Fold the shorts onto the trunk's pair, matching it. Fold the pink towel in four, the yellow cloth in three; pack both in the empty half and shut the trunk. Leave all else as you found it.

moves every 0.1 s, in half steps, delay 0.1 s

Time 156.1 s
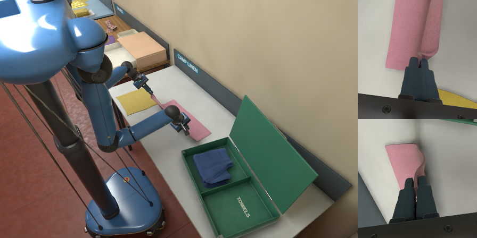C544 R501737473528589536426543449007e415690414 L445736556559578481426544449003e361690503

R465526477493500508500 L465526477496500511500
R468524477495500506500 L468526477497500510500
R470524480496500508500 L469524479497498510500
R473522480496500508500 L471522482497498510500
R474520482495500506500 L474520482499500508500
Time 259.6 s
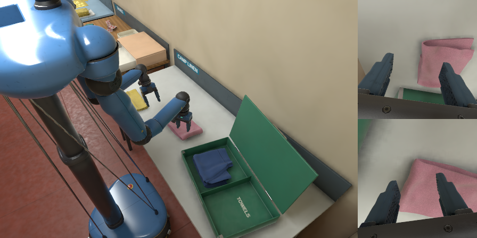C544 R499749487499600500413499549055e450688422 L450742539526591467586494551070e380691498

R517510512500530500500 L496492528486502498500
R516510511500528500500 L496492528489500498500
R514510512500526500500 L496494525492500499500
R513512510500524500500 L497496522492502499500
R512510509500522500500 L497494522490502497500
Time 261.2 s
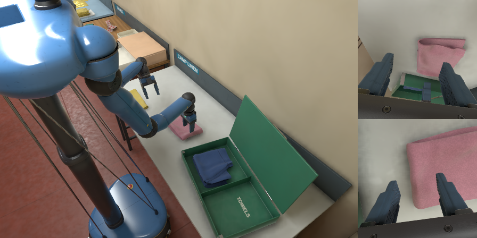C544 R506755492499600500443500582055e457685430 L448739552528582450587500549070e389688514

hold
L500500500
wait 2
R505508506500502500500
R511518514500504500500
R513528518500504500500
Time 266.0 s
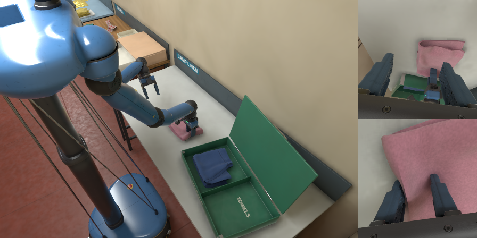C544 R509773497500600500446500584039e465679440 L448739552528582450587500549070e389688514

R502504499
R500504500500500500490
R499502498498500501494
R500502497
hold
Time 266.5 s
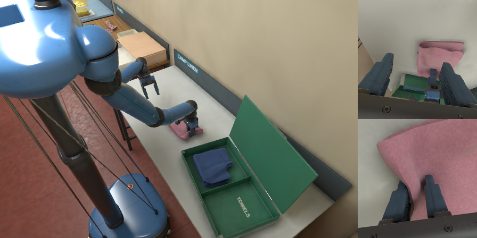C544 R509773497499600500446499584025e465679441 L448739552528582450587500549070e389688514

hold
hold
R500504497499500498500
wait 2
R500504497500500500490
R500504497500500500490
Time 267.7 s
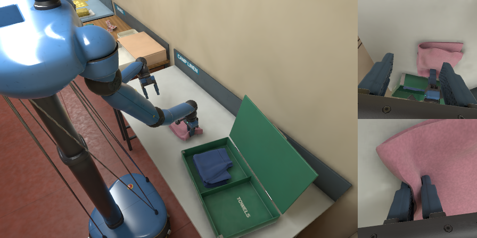C544 R509773497500600500446500584017e465679441 L448739552528582450587500549070e389688514

R500504497500500500492
R500502497500500500494
R500502497500500500494
R499504498500500500494
R500504500500500500495
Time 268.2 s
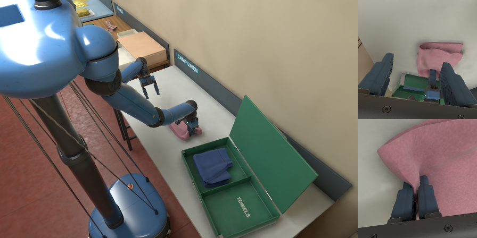C544 R509773497500600500446499584011e465679440 L448739552528582450587500549070e389688514

R500504500500500500495
R499504498500500500495
hold
hold
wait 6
R500488500
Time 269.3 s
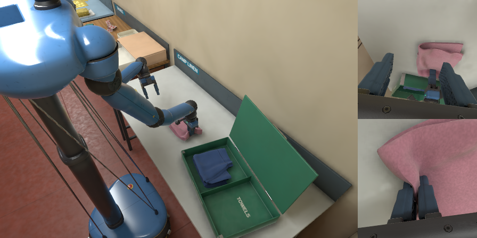C544 R509773497500600501446500584010e465679440 L448739552528582450587500549070e389688514

R498474501
R497466502
R498462504
R496458505
R495456506
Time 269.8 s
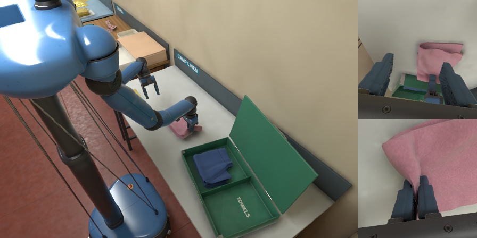C544 R509765498500600500446500584010e463681438 L448739552528582450587500549070e389688514

R493452510
R490450513
R488446517
R486444521
R484442525
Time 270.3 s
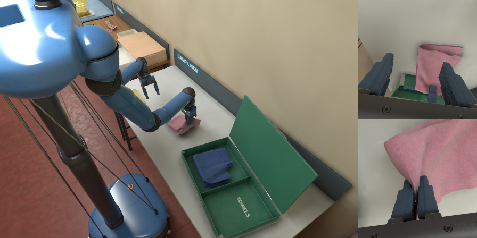C544 R506751501500600500446500584010e460682436 L448739552528582450587500549070e389688514

R482442526
R482444523
R482444523
R484446522
R484450522
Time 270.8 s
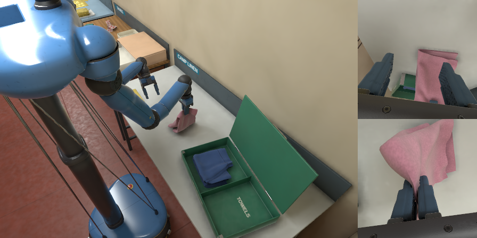C544 R501735508500600500446500584010e459681440 L448739552528582450587500549070e389688514

R486456521
R486460518
R488462517
R488466517
R488470514
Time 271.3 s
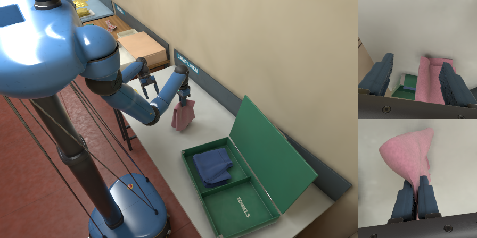C544 R498724513500600500446500584010e459679444 L448739552528582450587500549070e389688514

R490472513
R493482508
hold
hold
hold
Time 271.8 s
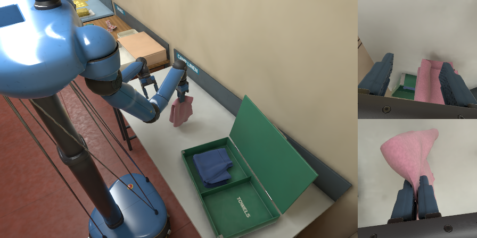C544 R496719516500600500446500584010e459678446 L448739552528582450587500549070e389688514

hold
hold
hold
hold
hold
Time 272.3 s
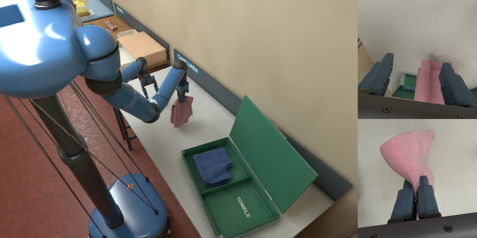C544 R496719516500600500446500584010e459678446 L448739552528582450587500549070e389688514

hold
R502496496500496497500 L505498496502500499524
R503492490499490496500 L510498493503502500500
R502490489500488493500 L511498492
R503490490500488493500 L513498490503502500500
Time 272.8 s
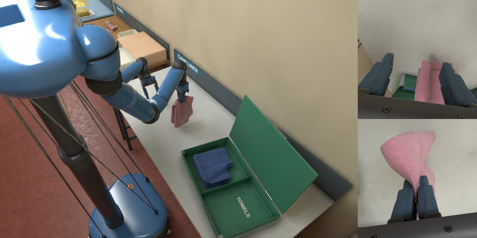C544 R496718514502600500442501582010e459678446 L449739551527583451588500548074e389688513

R503490490500488493500 L513498490504502502500
R503490488500486493500 L513498490
R503490488500484493500 L516498491503502500500
R503488488500484493500 L514498489504502502500
R505488486500484490500 L516498488504502502500
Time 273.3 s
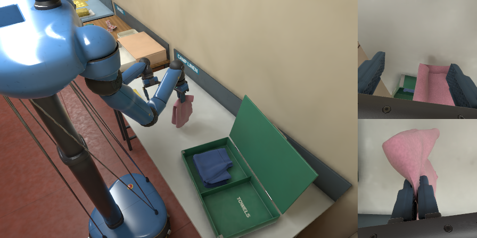C544 R497716511509600501432506573010e457680443 L453739548525585453588500547094e390688512

R504488485500482490500 L518498487504502502500
R504488485500482490500 L519498488506502501500
R504486485500480490500 L519498488506502501500
R502486483499478488500 L519498486504504502500
R504484482499478488500 L521496484504504502500
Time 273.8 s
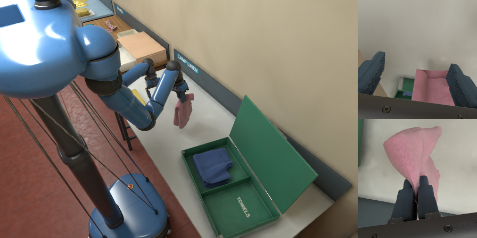C544 R498712507518598503422513561010e454683439 L458738545523587456589499545094e391688511

R506484481499478488500 L522498486506502501500
R507484482499478488500 L522498486507502502500
R504484482500478487500 L522498483505504504500
R504484482499476486500 L524496482504504502500
R504484479498476487500 L524498482506504501500
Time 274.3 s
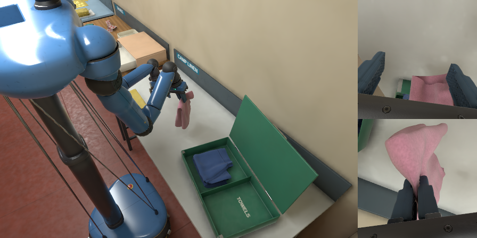C544 R500708502528596508413522543010e451685433 L465738541519590460591499542094e394688510

R504482479498478487500 L524498485507504502500
R504482479495478486500 L524496485507502502500
R506484481492478486500 L524496485507502502500
R504484479492478486500 L524498485504504502500
R504484479492478486500 L522498483504504502500
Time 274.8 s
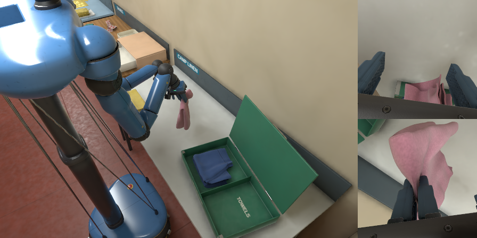C544 R501704497538592511409535522010e448687427 L471737536516592465592499539094e397687510

R504484482492480486500 L521498484507504502500
R504486482492482486500 L522496486
R502486483492482486500 L522496486504502502500
R502486483493482488500 L519498486504502502500
R504486485494482489500 L518498487504502502500
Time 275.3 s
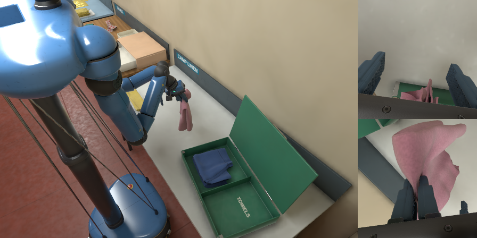C544 R502700492547587512412548503010e445689422 L478737532513594469593499536094e401686509

R504488485494484489500 L517498490506504501500
R502488486494484489500 L517498490
R502488486494486489500 L516498488504502502500
R502490486494486489500 L513498490504502502500
R502490489496486491500 L513498490504502502500
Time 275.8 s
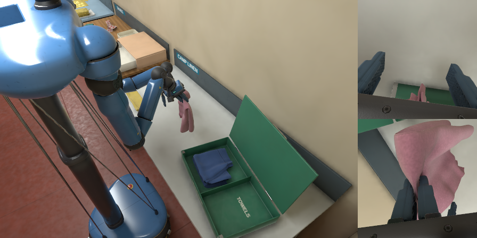C544 R503696487554583515418555488010e443690417 L482736529510596472594499534094e405685509

R502490489497488492500 L513498490
R502492489497490492500 L513498490503502500500
R503492490496490491500 L512498493503502500500
R501492492496490491500 L511498494503502500500
R499494496 L506498495
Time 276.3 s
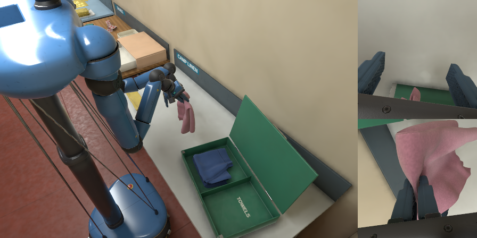C544 R504694485558579518424561477010e441690413 L486736527509596475595499532094e407684508

R499496498499496498500
R500498500500498500500
hold
hold
hold
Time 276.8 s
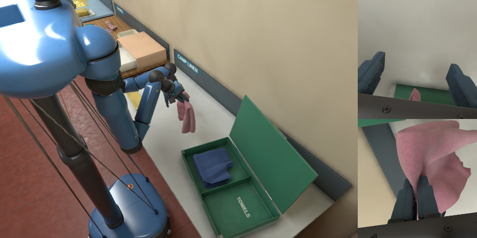C544 R504694484558579519425562475010e440690412 L486736526509597475595499532094e408684508

hold
hold
hold
hold
hold
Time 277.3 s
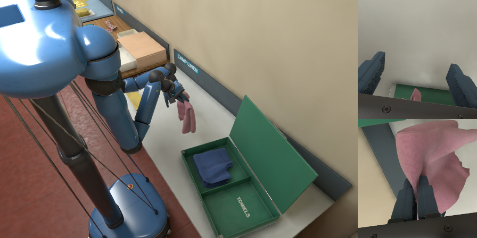C544 R504694484558579519425562475010e440690412 L486736526509597475595499532094e408684508

hold
hold
hold
hold
hold
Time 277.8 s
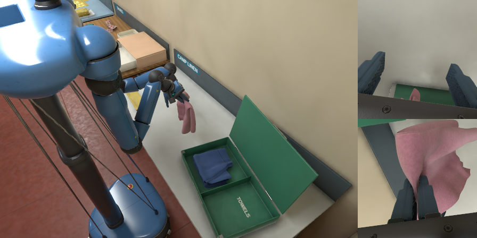C544 R504694484558579519425562475010e440690412 L486736526509597475595499532094e408684508

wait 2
B500497500
B500491500
B499484500
B499478500
B499472500
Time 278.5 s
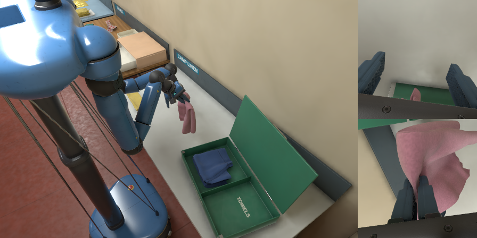C544 R505694482559579519425562475010e442690409 L488736524509596475595499532094e410684505

B498466500
B498461500
B498457500
B498454500
B497450500
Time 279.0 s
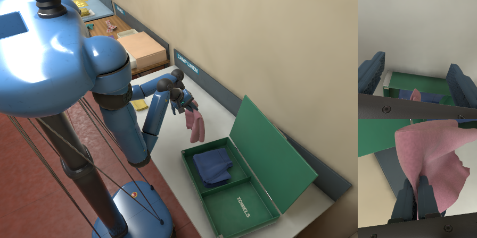C544 R516694465559579519425562475010e453690392 L498736507509596475595499532094e420684489

B498447500
B498444500
B497442500
B497441500
B497441500
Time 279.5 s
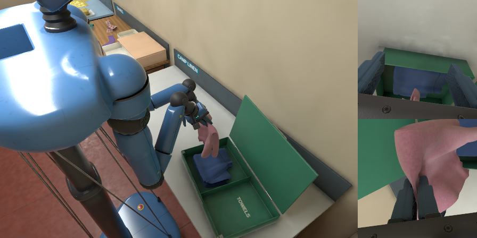C544 R532694439558579519425561475010e468690367 L514736481509596475595499532094e436684463

B497442500
B497442500
B498444500
B498447500
B498449500
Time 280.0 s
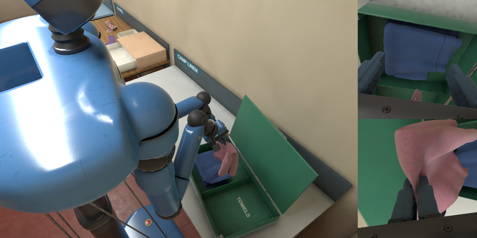C544 R550694409558579519425562475010e488690334 L533736451509597476595499532094e456684431

B498452500
B498457500
B498462500
B498467500
B499472500
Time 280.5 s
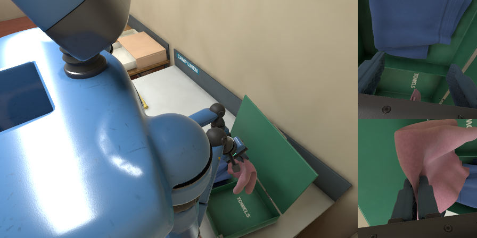C544 R562694389558579519425561475010e499690318 L545736432509597476595499532094e466684414

B499478500
B499484500
B499490500
hold
hold
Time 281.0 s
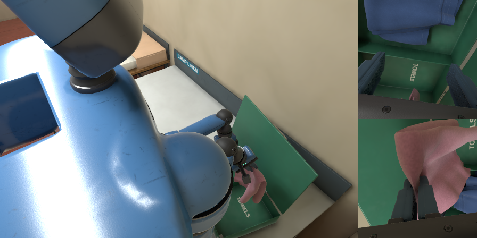C544 R568694380558579519425561475010e504690308 L550736422509597476595499532094e472684405

hold
hold
hold
hold
hold
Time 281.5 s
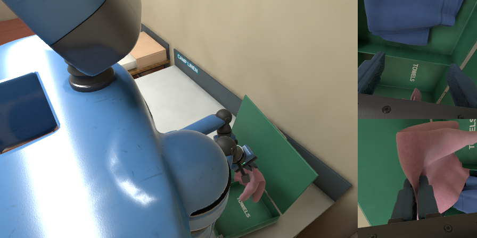C544 R567694381559579519425562475010e504690308 L550736423509596475595499532094e472684405

hold
hold
hold
hold
hold
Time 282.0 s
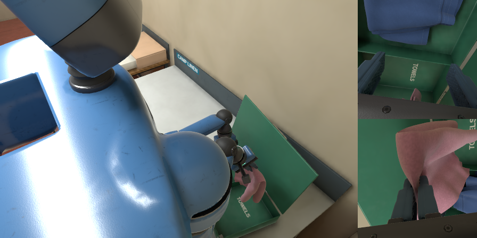C544 R567694380558579519425562475010e504690308 L550736422509597475595499532094e472684404

hold
R510504497500500503500
R520508497499500506500
R526510498498498507500
R529512498496498508500
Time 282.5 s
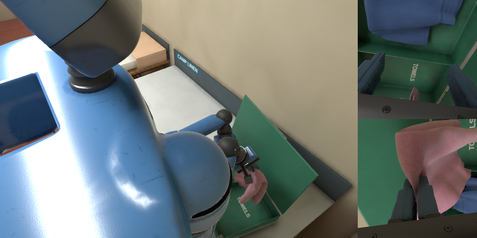C544 R570695380557580519424560475010e505690309 L550736422509597475595499532094e472684404

R532516499494500509500
R532518499496500511500
R532522499497500512500
R531526501497500512500
R527530502495498514500
